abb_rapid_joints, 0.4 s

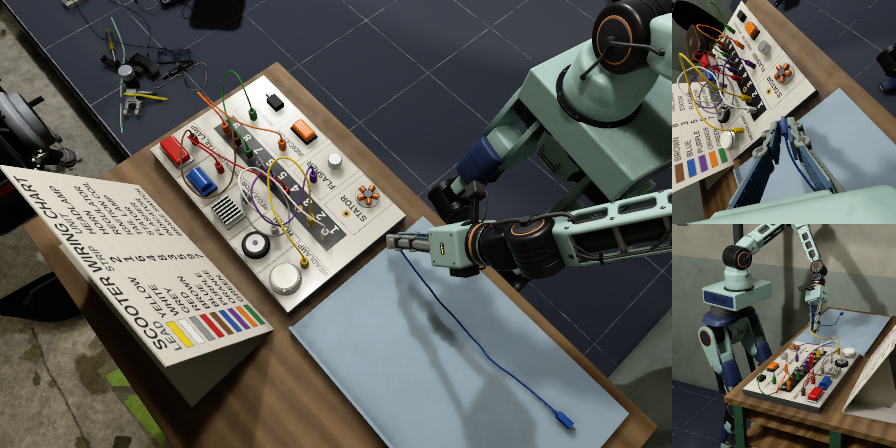R joints -79 60 -61 125 25 24 -64, 449 29 93, 29 -56 -77, -90 12 -42, 13. Torso joints 403. Base. Camera 729 269 945, -21 -35 -91, -87 50 1
MoveAbsJ [-79.4,59.5,-60.7,125.0,24.7,23.6,-64.4], vmax, fine, tool0;
g_MoveTo 13.0;
Set_torso [402.9];
Set_base [0.0,0.0,0.0];

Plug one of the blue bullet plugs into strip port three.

MoveAbsJ [-69.2,43.5,-58.5,133.9,33.7,6.7,-61.6], vmax, fine, tool0;
g_MoveTo 0.3;
Set_base [0.0,-0.1,0.0];
